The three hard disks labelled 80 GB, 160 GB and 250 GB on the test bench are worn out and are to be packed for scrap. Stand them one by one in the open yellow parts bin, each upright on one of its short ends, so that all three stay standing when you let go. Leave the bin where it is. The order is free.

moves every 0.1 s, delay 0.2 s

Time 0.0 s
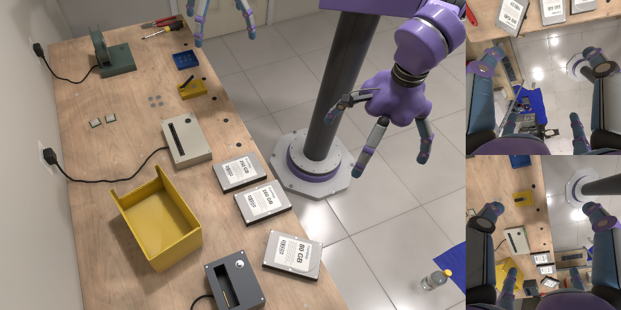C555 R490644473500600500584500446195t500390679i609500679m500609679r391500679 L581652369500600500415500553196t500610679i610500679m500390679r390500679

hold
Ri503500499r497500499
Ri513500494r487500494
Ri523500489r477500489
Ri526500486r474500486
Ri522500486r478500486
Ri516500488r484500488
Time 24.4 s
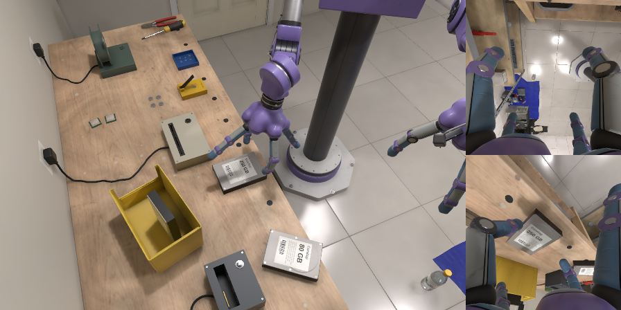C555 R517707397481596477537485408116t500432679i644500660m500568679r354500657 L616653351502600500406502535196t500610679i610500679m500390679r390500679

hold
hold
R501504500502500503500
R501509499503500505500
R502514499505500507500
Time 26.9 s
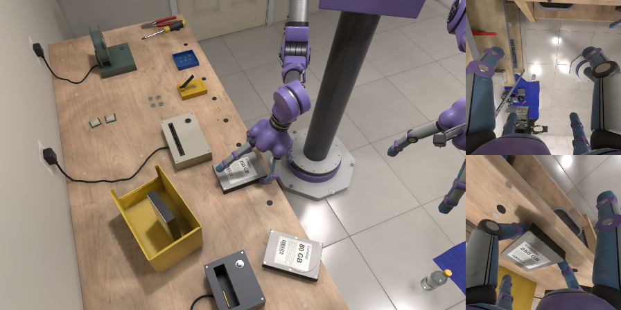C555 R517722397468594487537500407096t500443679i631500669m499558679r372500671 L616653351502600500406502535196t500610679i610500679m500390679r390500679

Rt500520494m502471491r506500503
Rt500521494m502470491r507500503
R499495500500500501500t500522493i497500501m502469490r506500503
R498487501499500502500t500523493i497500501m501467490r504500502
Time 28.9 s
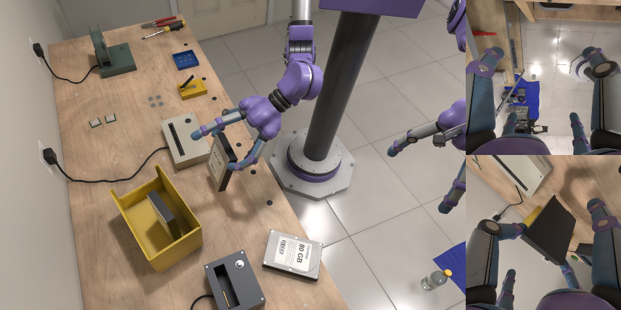C555 R491679382424557468539500408095t500443679i617500677m501558679r385500677 L616653351502600500406502535196t500610679i610500679m500390679r390500679

R471466472493495513500
R472466470495493509500
R473467467498491503500i499500500m496467490
R475468464501490497500
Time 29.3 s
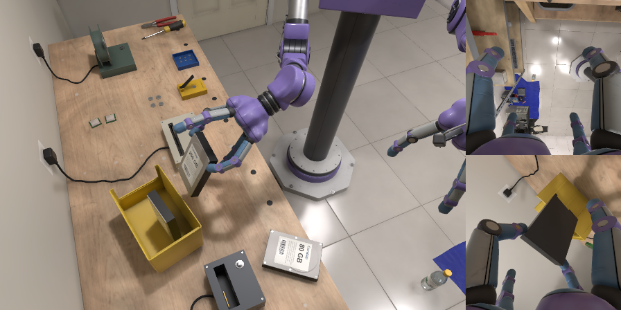C555 R478665371417538459544500410095t500443679i617500677m502558679r385500677 L616653351502600500406502535196t500610679i610500679m500390679r390500679

R479473466505492491500
R483479471508494487500
R487484478509495486500
R489489484508497486500
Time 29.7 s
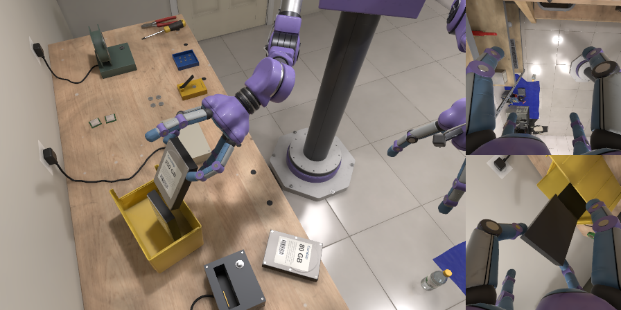C555 R468653356425546452554501416095t500443679i616500677m500558679r385500677 L616653351502600500406502535196t500610679i610500679m500390679r390500679

R493493488507498489500
R495495492506499491500
R498496495504499494500
R499496497502499496500
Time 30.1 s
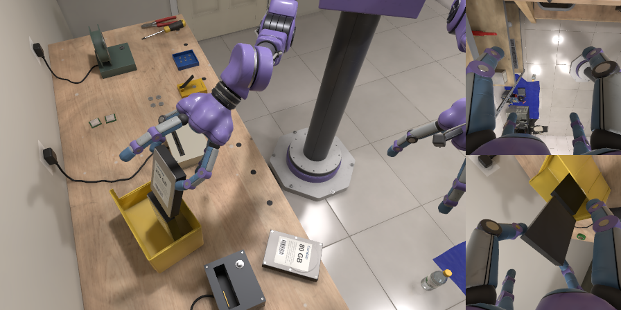C555 R464651349436564456557501418095t500443679i616500677m500558679r385500677 L616653351502600500406502535196t500610679i610500679m500390679r390500679

hold
R499498500500500499500
R500499500
R500498500
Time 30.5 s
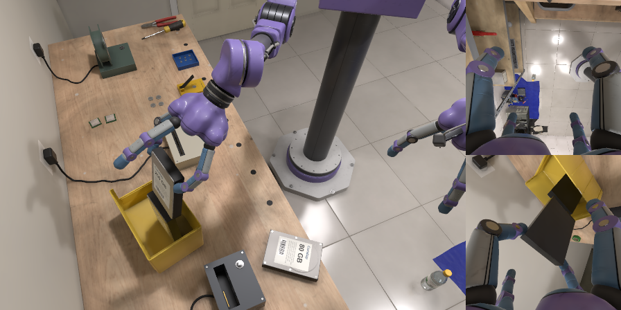C555 R463650348440568458558500418095t500443679i616500677m500558679r385500677 L616653351502600500406502535196t500610679i610500679m500390679r390500679

hold
hold
hold
R500499500498500503500
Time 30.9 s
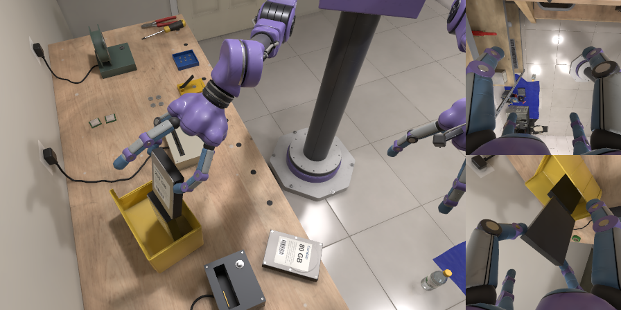C555 R463650348440568458558500418095t500443679i616500677m500558679r385500677 L616653351502600500406502535196t500610679i610500679m500390679r390500679

R501500501496500505500
R502501501495500507500
R501500501494500509500
R502501501493500509500
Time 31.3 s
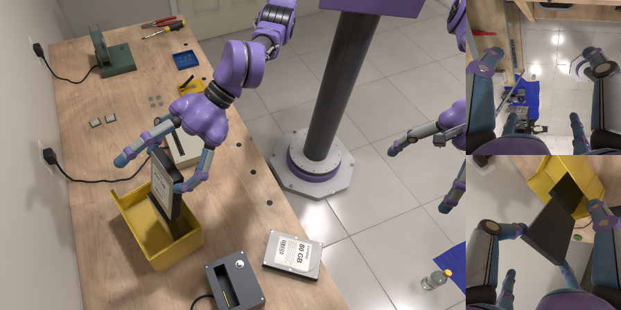C555 R463650348437564455558500418095t500443679i616500677m500558679r385500677 L616653351502600500406502535196t500610679i610500679m500390679r390500679

R502501501493500509500
R501501500495500507500
R501500500496500505500
R500499501498500503500
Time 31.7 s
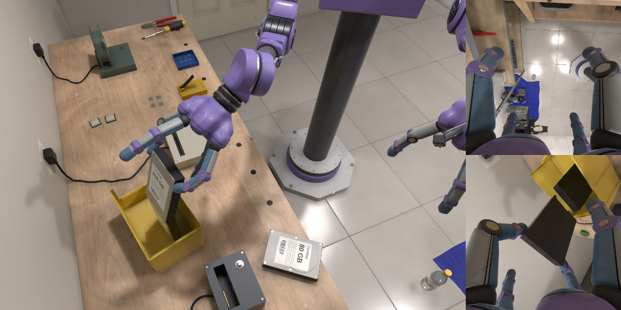C555 R464650348430551450558500418095t500443679i616500677m500558679r385500677 L616653351502600500406502535196t500610679i610500679m500390679r390500679

hold
R500499500
hold
R500499500499500501500
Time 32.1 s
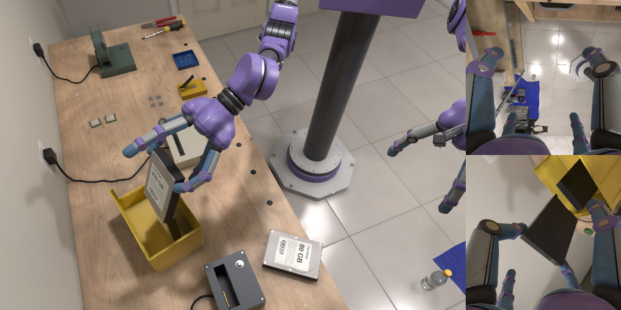C555 R464650348429548449558500418095t500443679i616500677m500558679r385500677 L616653351502600500406502535196t500610679i610500679m500390679r390500679

R501499501497500503500
R501500501496500506500
R501501501494500509500
R501500500492500511500
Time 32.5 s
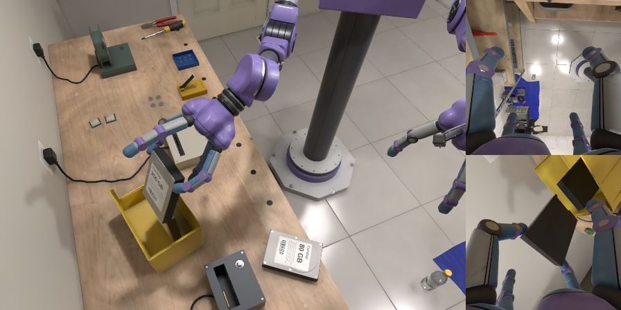C555 R464650348427545448558500418095t500443679i616500677m500558679r385500677 L616653351502600500406502535196t500610679i610500679m500390679r390500679

R501501501491500512500
R501500501490500513500
R501501501491500512500
R501501500492500511500
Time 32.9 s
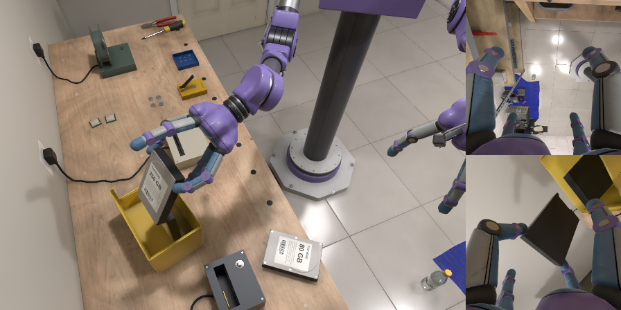C555 R463650348422527444558500418095t500443679i616500677m500558679r385500677 L616653351502600500406502535196t500610679i610500679m500390679r390500679

R501500500494500508500
R501500500496500505500
R500499500499500502500
R499499500501500499500
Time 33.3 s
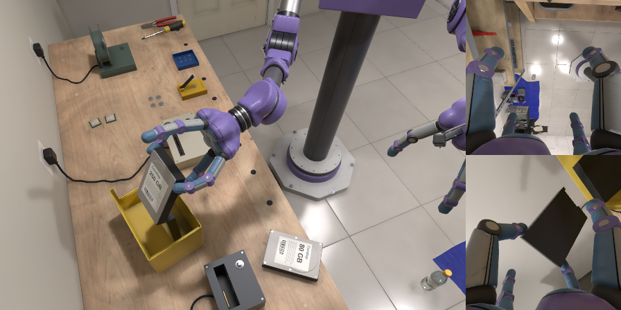C555 R464650348419511443558500418095t500443679i616500677m500558679r385500677 L616653351502600500406502535196t500610679i610500679m500390679r390500679

R499497500503500495500
R499498500505500493500
R499498500507500490500i499500500m496468490
R498498500508500488500
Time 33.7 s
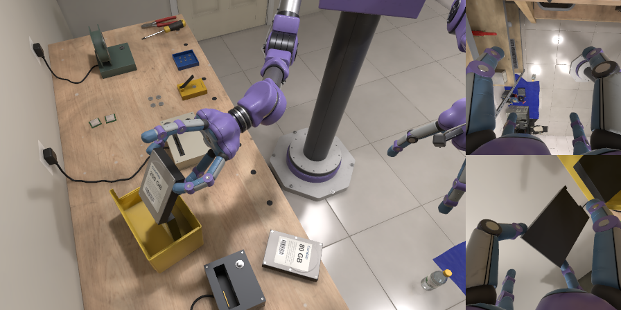C555 R464650348419514443558500418095t500443679i616500677m500558679r385500677 L616653351502600500406502535196t500610679i610500679m500390679r390500679

R499496499509500488500
R499497499510500488500
R499497499510500487500
R499497499509500487500
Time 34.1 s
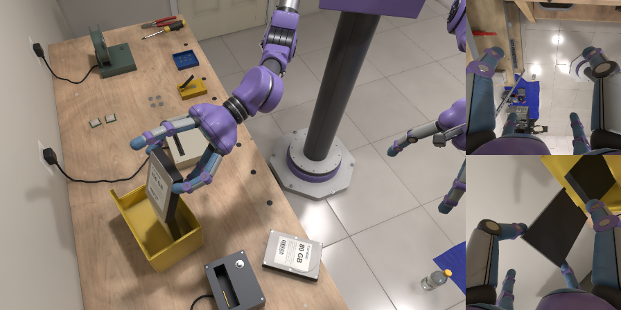C555 R463650348423533445558500418095t500443679i615500677m500558679r385500677 L616653351502600500406502535196t500610679i610500679m500390679r390500679

R499497499509500487500
R498497499509500488500
R498497499508500490500
R499497499506500491500
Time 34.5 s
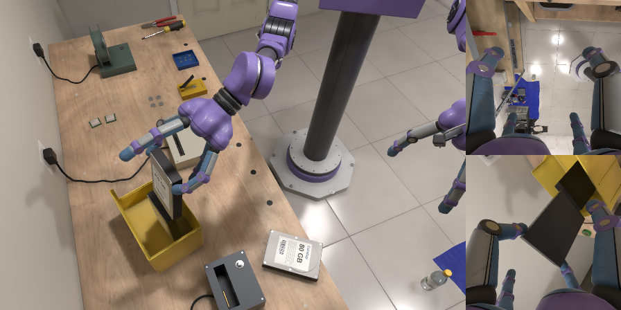C555 R463651348433557452558500418095t500443679i615500677m499558679r385500677 L616653351502600500406502535196t500610679i610500679m500390679r390500679

R500498500505500493500
R500498500503500496500m499467490
R500499500501500498500
hold
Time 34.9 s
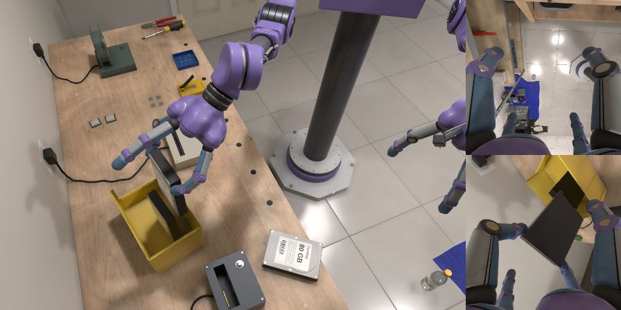C555 R462650347440567457558500418095t500443679i615500677m498558679r385500677 L616653351502600500406502535196t500610679i610500679m500390679r390500679

R500499500501500499500
hold
hold
hold
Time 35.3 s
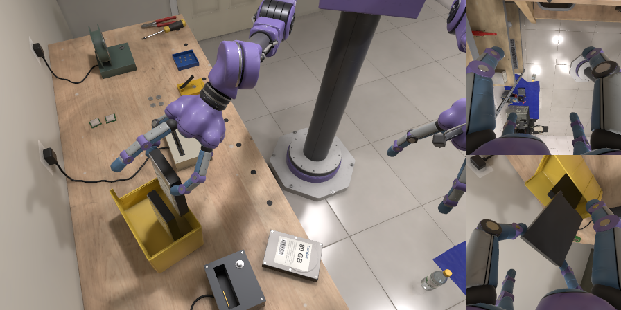C555 R462651347441569459557500418095t500443679i615500677m499558679r385500677 L616653351502600500406502535196t500610679i610500679m500390679r390500679

R499506501m500468490
R499513502499499501500
R499520501
R500524500
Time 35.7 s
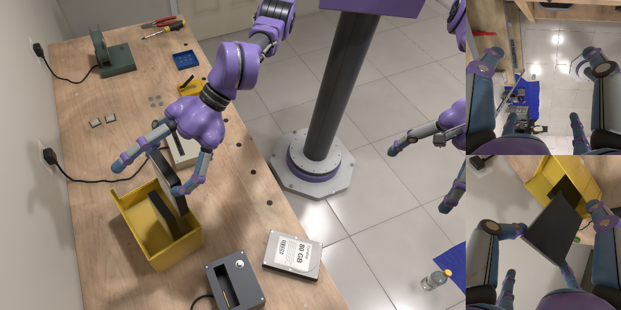C555 R462653348441569458558500418095t500443679i615500677m500558679r385500677 L616653351502600500406502535196t500610679i610500679m500390679r390500679

R500527500
R500529500
R500530501
R501531501
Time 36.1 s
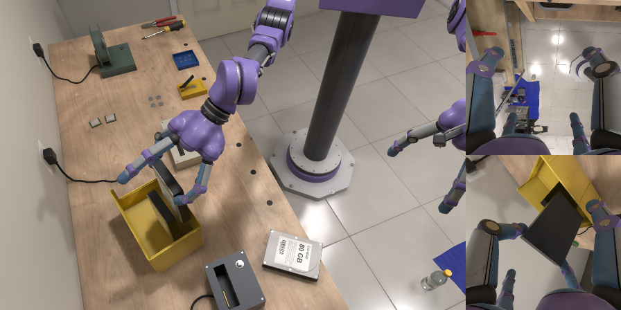C555 R462665348441569458558500419095t500443679i615500677m500558679r385500677 L616653351502600500406502535196t500610679i610500679m500390679r390500679

R501532500
R501532500
R501529500
R501524500
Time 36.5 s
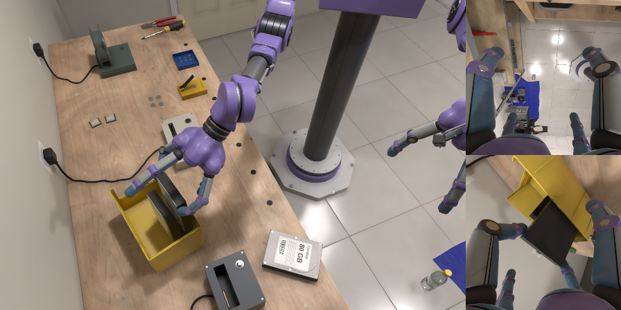C555 R462679348441569458558500419095t500443679i615500677m500558679r385500677 L616653351502600500406502535196t500610679i610500679m500390679r390500679

R500518500
R500515501
R500512501
R500510501
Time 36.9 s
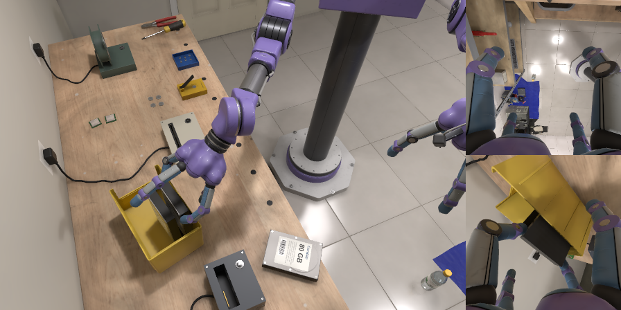C555 R462689348441569458558500419095t500443679i615500677m500558679r385500677 L616653351502600500406502535196t500610679i610500679m500390679r390500679

R500507500
R500506500
hold
hold
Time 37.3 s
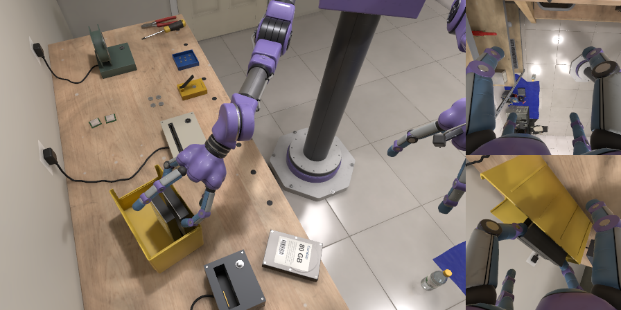C555 R462692348441569458558500419095t500443679i615500677m500558679r385500677 L616653351502600500406502535196t500610679i610500679m500390679r390500679

Rt500517495m498475493
Rt500506499m499491499
R500500500t500499500m500501500
Rt500497500m500503500
Rt500495500m500505500
Rt500490500i514500493m500509500r485500492
Ri521500489r480500489
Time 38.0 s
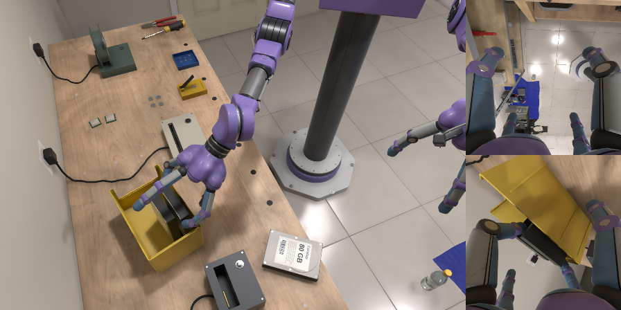C555 R462692348441569458558500419102t500440679i615500677m500561679r385500677 L616653351502600500406502535196t500610679i610500679m500390679r390500679

Rt500495500i518500490m500505500r476500485
R500499500i516500489m500501500r484500489
R500494500i512500490r489500491
R500486500i510500492r493500494
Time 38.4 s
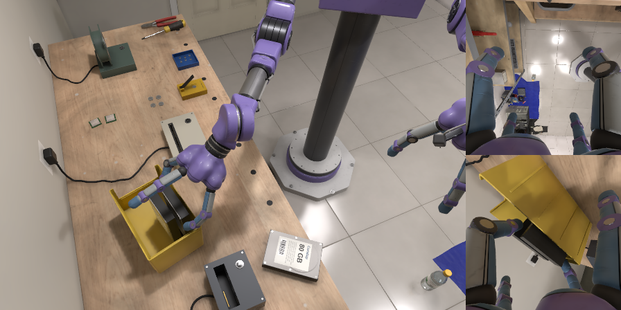C555 R462692348441569458558500419117t500432679i634500667m500568679r364500665 L616653351502600500406502535196t500610679i610500679m500390679r390500679

R500478500i506500495
R500471500501500499500
R501465500i501500499
R504462499501499498500t500493500m500507500
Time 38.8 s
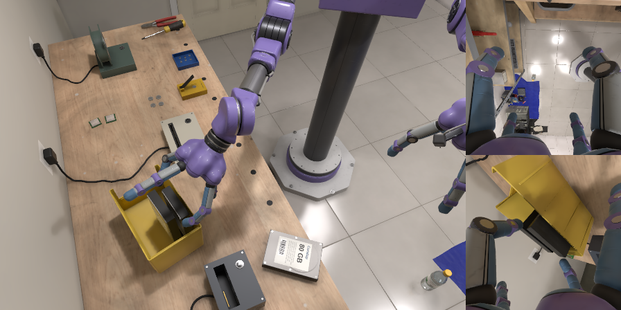C555 R462684348441569458558500419116t500432679i645500658m500568679r355500658 L616653351502600500406502535196t500610679i610500679m500390679r390500679

R517467497503497494500t500481500m500519500
R531474495505494489500t500478500m500522500
R543487494506491487500
R547499494506489486500m500508499
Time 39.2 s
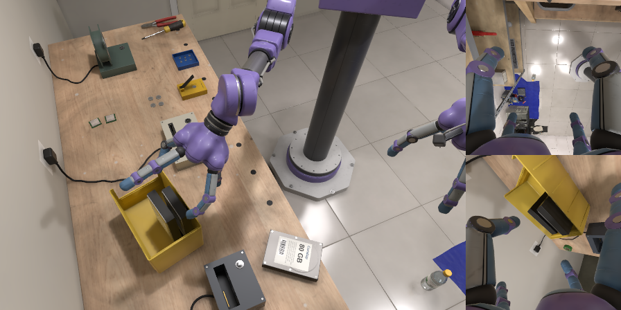C555 R467671347447574458561498421139t500420679i646500658m500579680r354500658 L616653351502600500406502535196t500610679i610500679m500390679r390500679

R550509493506488486500
R551514492506487487500
R550520493506487489500
R547525493505486491500
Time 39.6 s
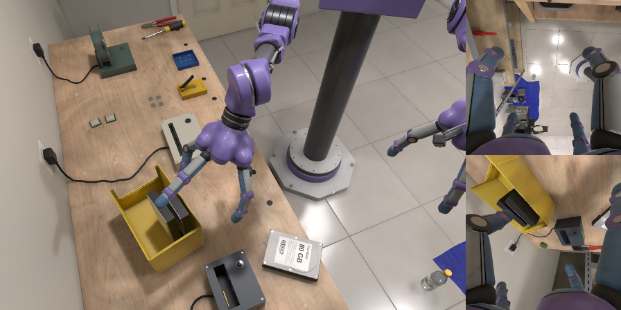C555 R488671344469585458572492431162t500409679i646500657m500591679r354500658 L616653351502600500406502535196t500610679i610500679m500390679r390500679

R546529493505486493500
R544531494504486496500
R545532494502487499500
R544533494501489502500
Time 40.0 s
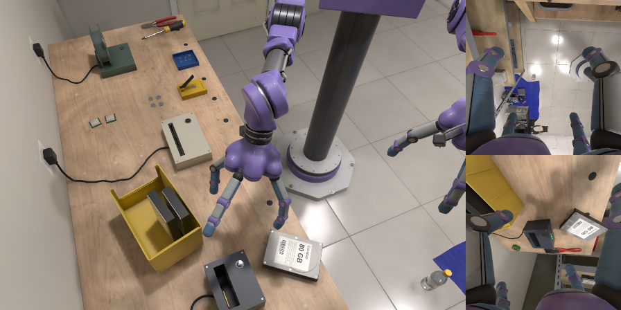C555 R511684340489591460585488448162t500409679i646500657m500591679r354500658 L616653351502600500406502535196t500610679i610500679m500390679r390500679

R544532494499489504500
R544531494498490506500
R540529495497491507500
R534524495496493507500
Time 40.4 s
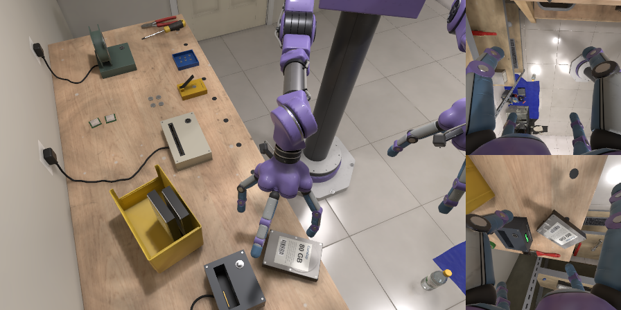C555 R528696338491591459592492461162t500409679i646500657m500591679r354500658 L616653351502600500406502535196t500610679i610500679m500390679r390500679

R525518497497495505500
R517512498498497504500
R509505499498498502500
R504502500
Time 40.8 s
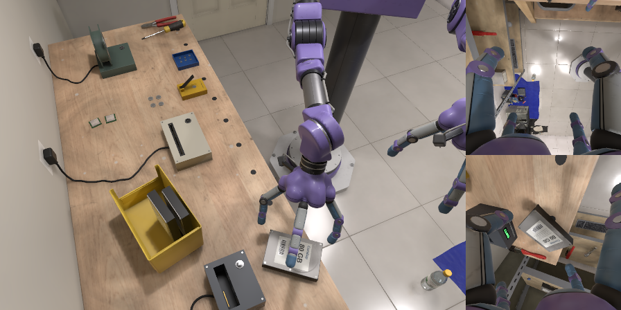C555 R541706336487588454596500471162t500409679i646500657m500591679r354500658 L616653351502600500406502535196t500610679i610500679m500390679r390500679

R500501500500500500500
hold
hold
hold
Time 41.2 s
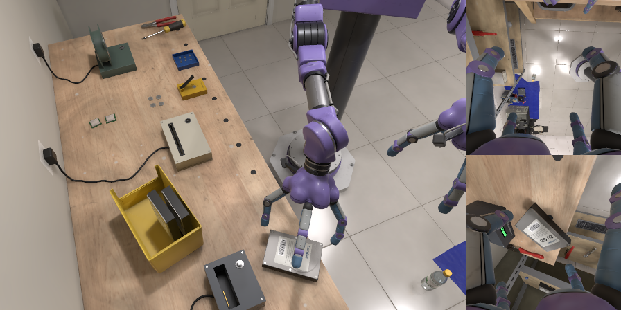C555 R542706335486587453596500472162t500409679i646500657m500591679r354500658 L616653351502600500406502535196t500610679i610500679m500390679r390500679

R500510500
R500519501499500500500
R500526501
R500527500498500501500t500508500m500494500
R500524500t500514500m500488500
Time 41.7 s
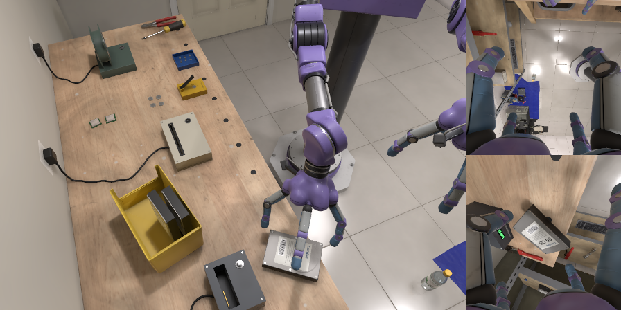C555 R543710336487587453596500472162t500409679i646500657m500591679r354500658 L616653351502600500406502535196t500610679i610500679m500390679r390500679

R500518500m500488500
R500508499m500488500
Rt500495500m500496500
Rt500501501i495500504m500488501r504500504
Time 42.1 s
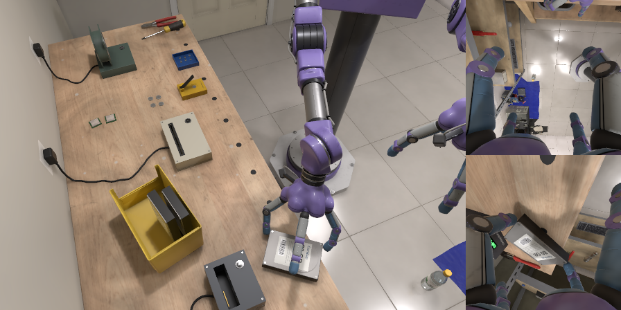C555 R542721336486586452596500472144t500419679i646500657m500582679r354500658 L616653351502600500406502535196t500610679i610500679m500390679r390500679

Rt500509501i492500506m501481500r508500506
Rt500514500i492500506m501479499
Rt500518499i492500506m501476498r508500506
R498501501t500518499i492500506r508500506
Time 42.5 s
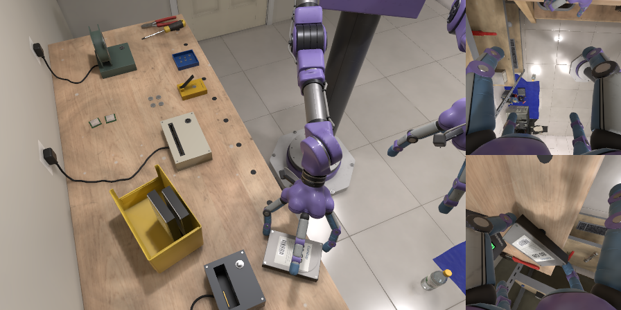C555 R543721335486586452596500472143t500417679i642500660m499579679r357500660 L616653351502600500406502535196t500610679i610500679m500390679r390500679

R498500504501502500500i492500505m501475498r508500505
R497500508501504500500i492500505r508500505
R497500511502506499500t500516499i492500505r508500505
R497500513502508499500i493500504r508500505
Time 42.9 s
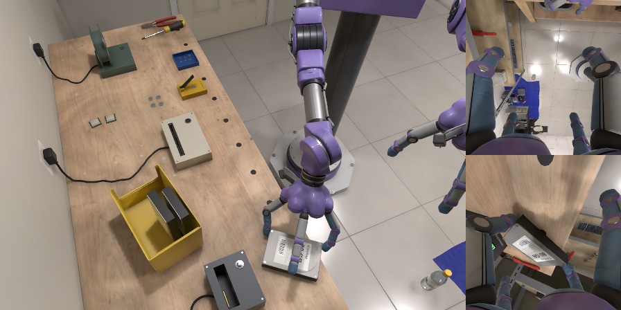C555 R542721337485587453595500470141t500419679i631500668m500579679r369500669 L616653351502600500406502535196t500610679i610500679m500390679r390500679

R497500514502509499500i493500504r509500505
R497501515503510499500i493500504r508500504
R497501514503510499500i494500503r507500503
R497500513503510499500i494500503m499475498r505500502
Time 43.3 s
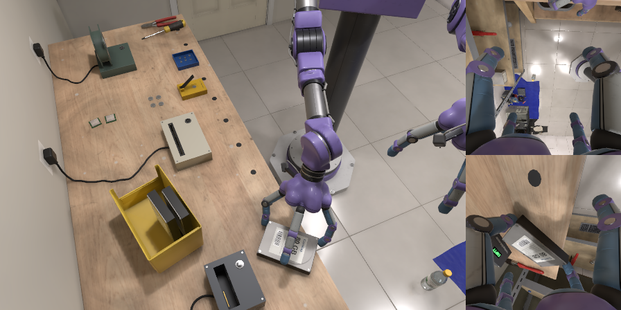C555 R541721343481588457591499459141t500419679i623500673m501579679r379500674 L616653351502600500406502535196t500610679i610500679m500390679r390500679

R497500513502511499500
R497500513502511499500
R497500512502510499500
R497500511502510499500
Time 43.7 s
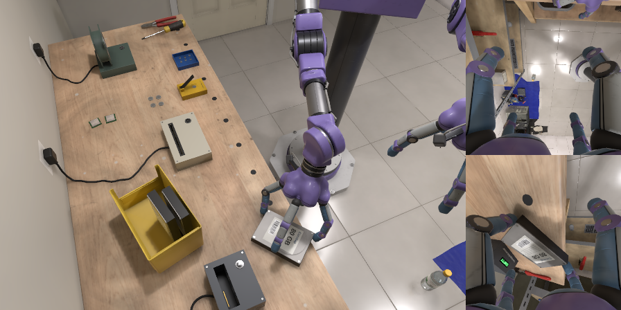C555 R539721348476590463584499445141t500419679i617500676m500579679r384500677 L616653351502600500406502535196t500610679i610500679m500390679r390500679

R497500511503510499500
R497500512503511499500
R496500511502511499500
R496500511502510499500
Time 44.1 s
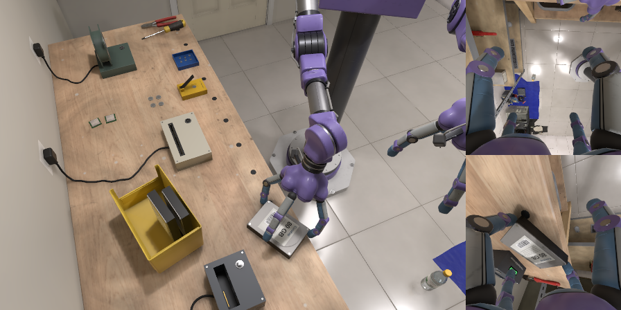C555 R538721354473591469574499433141t500419679i616500676m499579679r384500677 L616653351502600500406502535196t500610679i610500679m500390679r390500679

R497500511502510499500
R497500510502510499500
R496500509502510499500
R496500508502509499500i499500501m502475498
